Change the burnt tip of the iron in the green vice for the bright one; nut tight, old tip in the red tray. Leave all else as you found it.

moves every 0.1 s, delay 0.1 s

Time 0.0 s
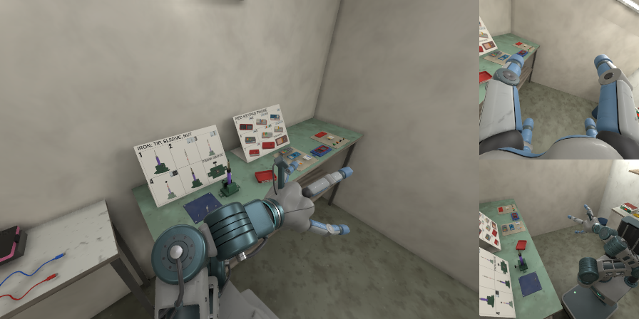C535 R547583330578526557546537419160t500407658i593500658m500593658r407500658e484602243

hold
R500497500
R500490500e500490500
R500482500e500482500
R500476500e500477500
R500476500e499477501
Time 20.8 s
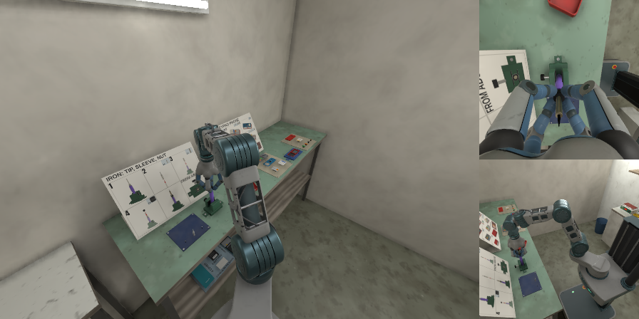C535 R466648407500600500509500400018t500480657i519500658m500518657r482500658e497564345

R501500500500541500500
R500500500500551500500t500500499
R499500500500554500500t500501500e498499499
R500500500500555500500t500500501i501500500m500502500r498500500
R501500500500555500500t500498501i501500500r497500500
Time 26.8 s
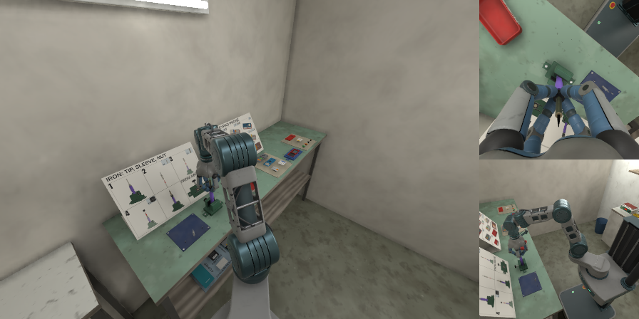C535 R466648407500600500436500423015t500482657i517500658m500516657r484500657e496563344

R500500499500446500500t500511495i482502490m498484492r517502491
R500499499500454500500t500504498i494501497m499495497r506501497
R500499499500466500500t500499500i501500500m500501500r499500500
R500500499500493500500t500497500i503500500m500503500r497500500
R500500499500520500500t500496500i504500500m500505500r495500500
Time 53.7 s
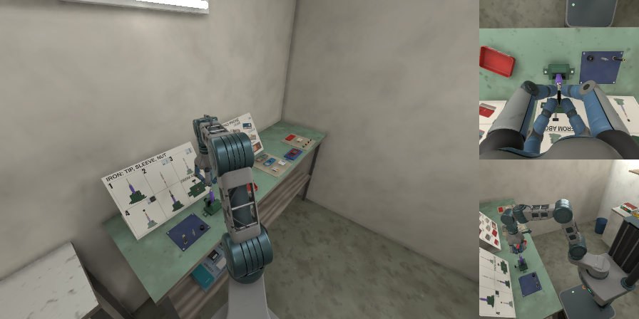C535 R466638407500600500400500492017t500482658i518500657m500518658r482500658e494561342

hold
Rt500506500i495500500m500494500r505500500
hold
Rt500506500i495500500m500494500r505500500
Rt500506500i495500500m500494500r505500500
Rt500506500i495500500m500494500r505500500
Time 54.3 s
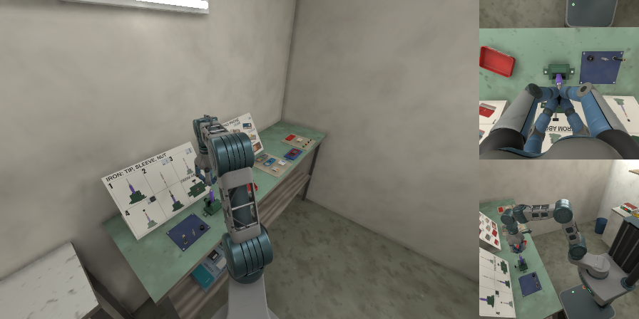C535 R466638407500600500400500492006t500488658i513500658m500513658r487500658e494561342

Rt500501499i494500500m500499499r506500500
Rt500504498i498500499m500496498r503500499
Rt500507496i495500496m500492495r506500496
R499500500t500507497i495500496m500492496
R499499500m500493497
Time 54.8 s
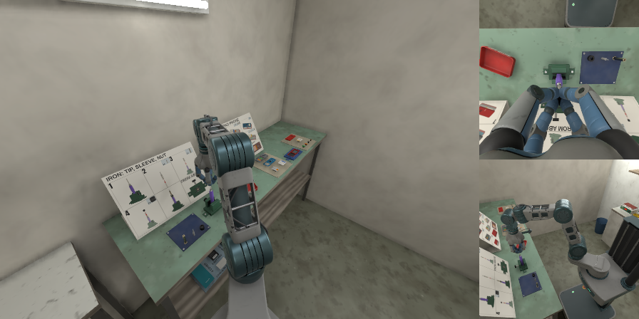C535 R466638407500600500400500492003t500490659i511500658m500512658r489500658e494561342

R499494500
R499487500
R499481499
R500476500
R503477502
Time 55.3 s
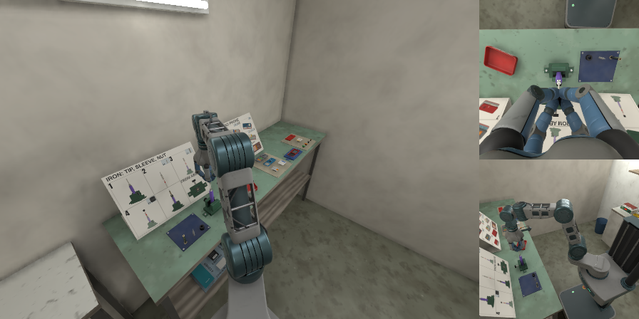C535 R466631407500600500400500492003t500490658i511500657m500512659r489500658e494561341

R507482505501499499500
R514489511503496500500
R522496518506492501500
R533502526509490501500
R539507530511488500500
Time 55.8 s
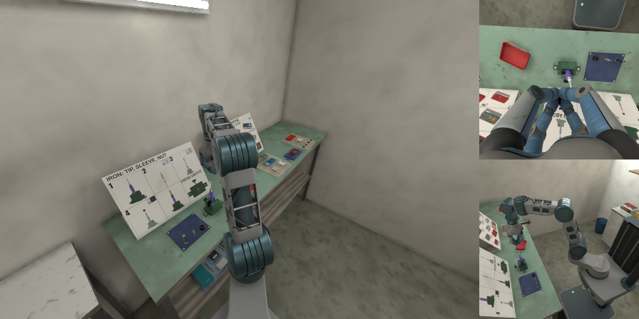C535 R473625413499600506401500484003t500490658i511500657m500512659r489500658e496561341

R540512532512487499500
R540516532513486498500
R537520530514486496500
R534522526514486495500
R531525524514486494500
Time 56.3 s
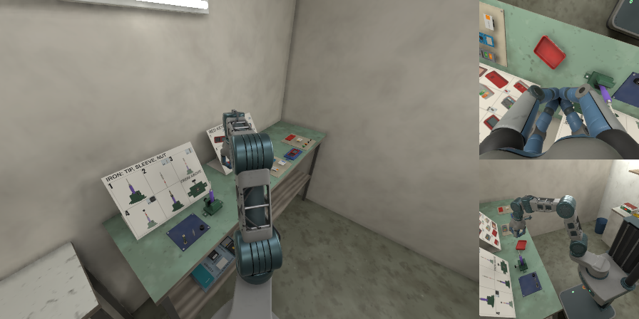C535 R493633430498596527408509461003t500490658i511500657m500512659r489500658e506561342

R529529523514487494500
R525529519513487493500
R519525514513488492500e512502501
R516526512511490493500
R517533513508493494500
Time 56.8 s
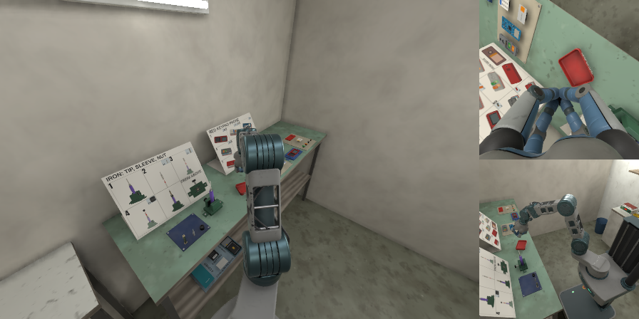C535 R507647441501588548422531446002t500490658i511500657m500512659r489500658e513562343

R514535512505496496500t500505498i495501498m500492496r505501498
R509528508504497497500
R505516503
R502506501
hold
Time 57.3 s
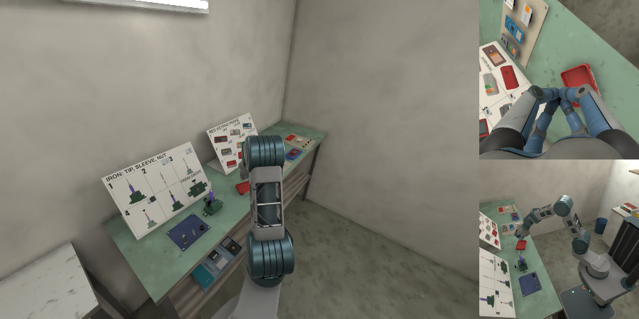C535 R512660446502584554428539443003t500490659i511500658m500512658r489500658e515566350

hold
hold
R499507501
R498514503
R497522504
R497526504
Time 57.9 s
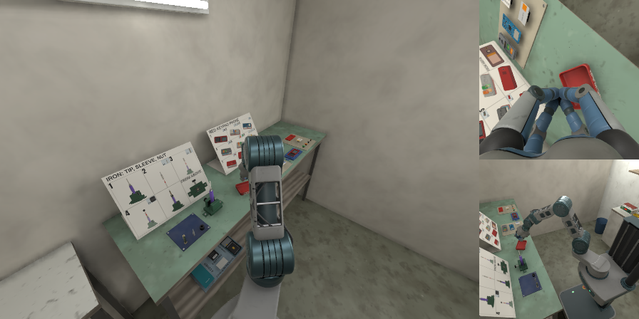C535 R512663447502584554427539443003t500490659i511500658m500512658r489500658e515567352

R498526503
R499522502
R500518501
R500515500t500504498i497501498m500494497r504501498
Rt500501499i499500499m500498499r501500499
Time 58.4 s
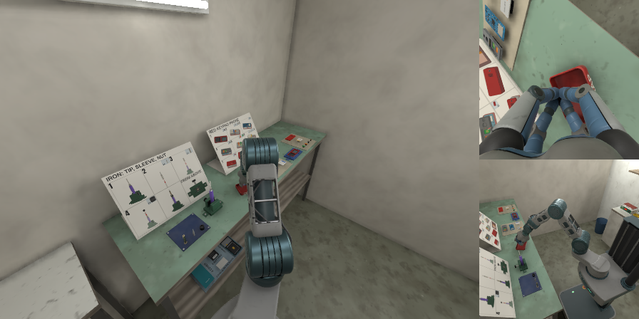C535 R511676448502584554427539443003t500490659i511500658m500512658r489500658e514573360

R500501500t500499500i501500500m500501500r499500500
R500497500t500497500i503500500m500503500r497500500
R500497500t500495500i505500500m500505500r495500500
R500498500t500490499i508500500m500508499r492500500
Rt500493499i505500500m500505499r495500500
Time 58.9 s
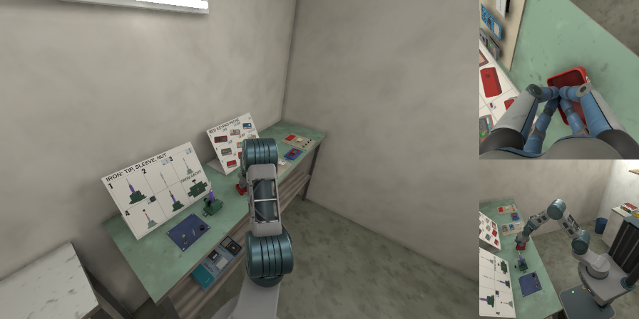C535 R511677448502584555427539443009t500487659i514500658m500515659r486500658e514573360

Rt500497499i502500500m500502499
hold
Rt500501500
R500494498
R500487496
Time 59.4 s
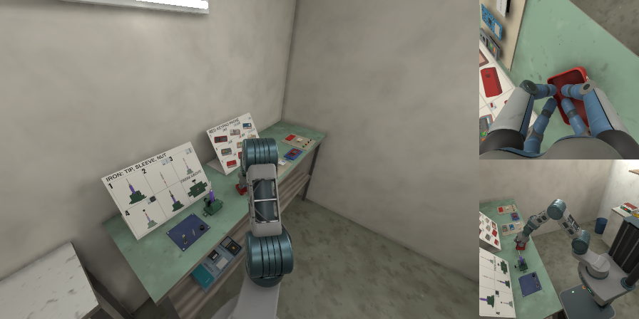C535 R511676448502584554427539443019t500481658i519500658m500519658r481500658e514573360

R499475492
R497464488
R492456483499501502500
R485455479497502504500
R480456476495504505500
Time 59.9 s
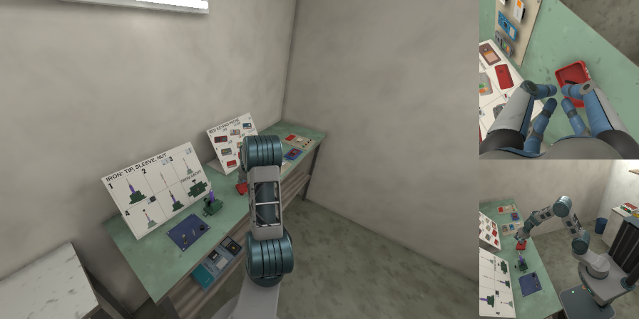C535 R510662443502584555427538444019t500481658i519500658m500519658r481500658e514565349

R476457474494504505500
R474459473493504505500
R474461472493505505500
R473464470493505505500
R470468467493505505500t500501500m500499500r501500500
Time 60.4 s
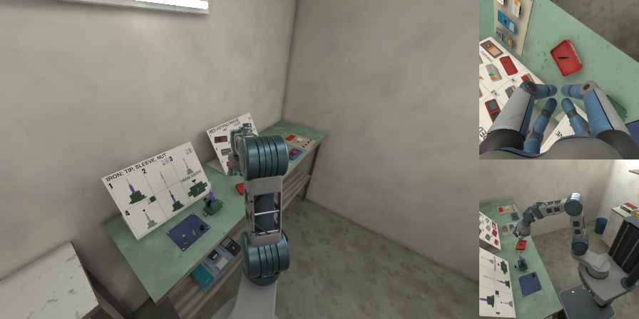C535 R496638427497589546419525447019t500481658i518500658m500519658r481500658e511557329

R469473464493506505500
R467479461492507505500e498498480
R466485459491507505500
R467490459490507504500
R465495458490507504500
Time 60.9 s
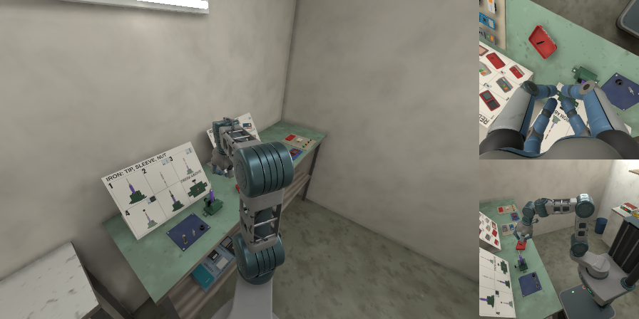C535 R480626407494594535411511455017t500482658i518500658m500518658r482500658e510556317

R465498457491507504500
R466502457491508503500
R466505457489510502500
R466514460488511501500
R469524462489511500500
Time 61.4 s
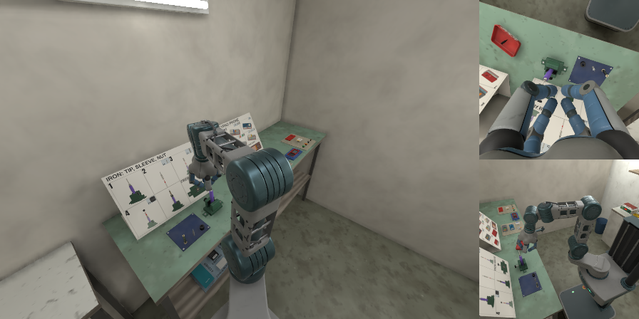C535 R464626387493597522406500467017t500482658i518500658m500518658r482500658e508556313

R474535468490510499500
R480543476491509498500
R486546483491510498500
R490544488491510497500
R494542492494507498500
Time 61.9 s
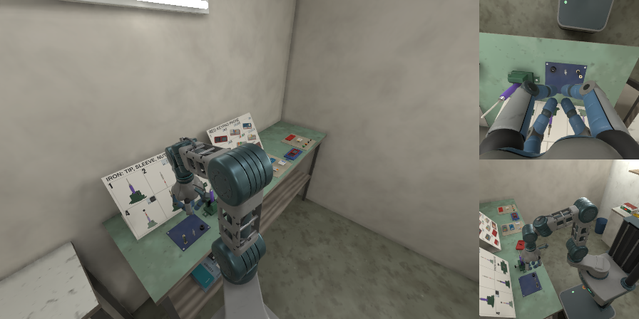C535 R451647371498600504401499487017t500482658i518500658m500518658r482500658e496556319

R496542495
R498535497
R499524499500500500500
R500513500
hold
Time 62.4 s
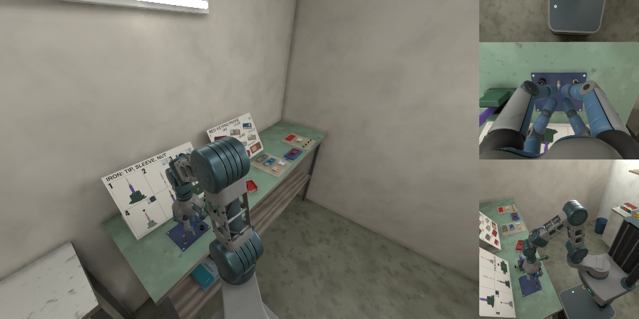C535 R449665369501600500400501492017t500482658i518500658m500518658r482500658e489557326

hold
R500500500
hold
R500504500
R500510501
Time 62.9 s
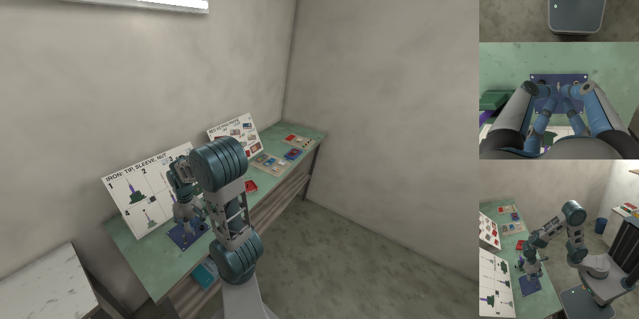C535 R450666369500600500400500492017t500482658i518500658m500518658r482500658e489557326

R500517501
R500521500
R500520499
R500517500
R500511500
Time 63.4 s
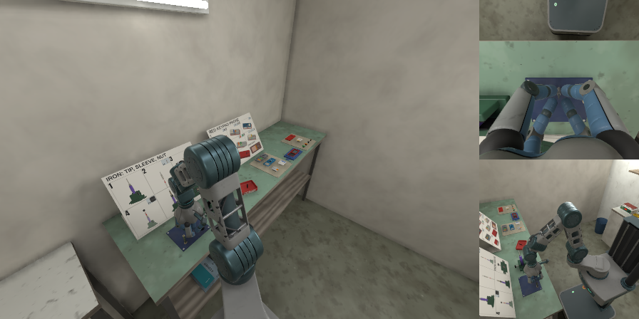C535 R450674369501600500400501492017t500482658i518500658m500518658r482500658e484559331

hold
hold
Rt500503500i497500500m500497500r504500500
Rt500506500i494500500m500495500r506500500
Rm500495500r506500500
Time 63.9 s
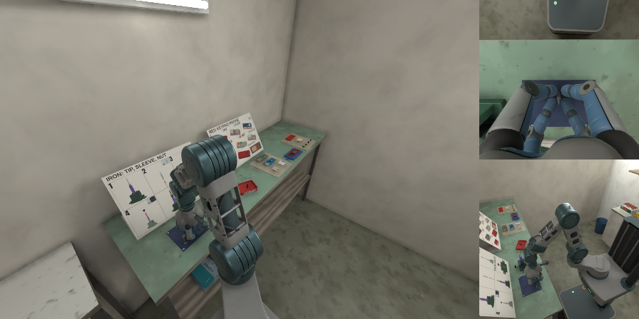C535 R449677369500600500400500492016t500483658i518500658m500518658r483500658e483559332

Rt500506500i494500500m500495500r506500500
Rt500506500i494500500m500495500r506500500
Rt500502499i494500499m500494499r505500499
Rt500503498i496500498m500496498r506500497
Rt500504497i494500496m500494496r507500495
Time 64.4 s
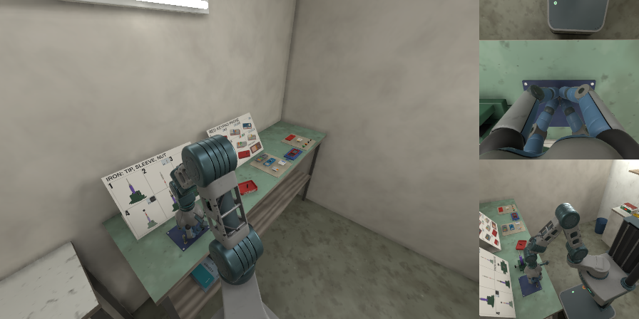C535 R450677369500600500400500492004t500489659i512500659m500512659r489500659e483559332

hold
Rm500495497r506500497
Rr506500497
hold
hold
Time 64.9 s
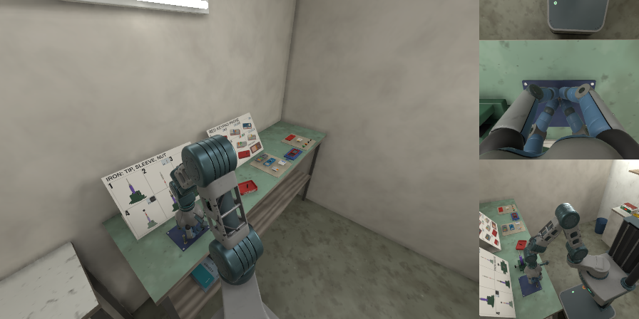C535 R450677369500600500400500492004t500490658i511500658m500512658r489500658e483559332

R500493500
R500485500
R500477500
R500471501
R500462502
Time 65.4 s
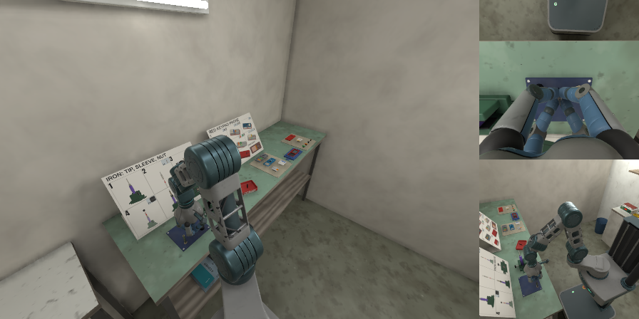C535 R450671369500600500400500492004t500490658i511500658m500512658r489500658e486558329

R501454503
R502450505
R503449508e517498489
R505449512
R507450516
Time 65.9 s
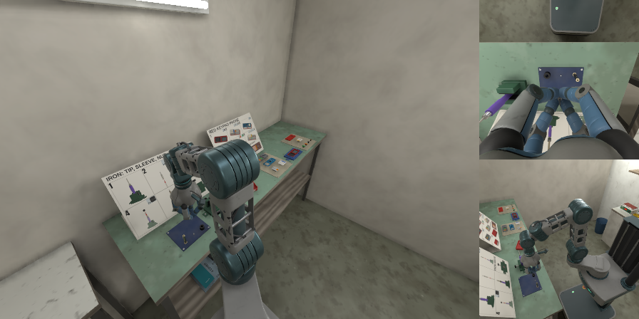C535 R450647371500600501400500492004t500490658i511500658m500512658r489500658e495556320

R510456524
R513463532
R517473541
R519482546
R520491547
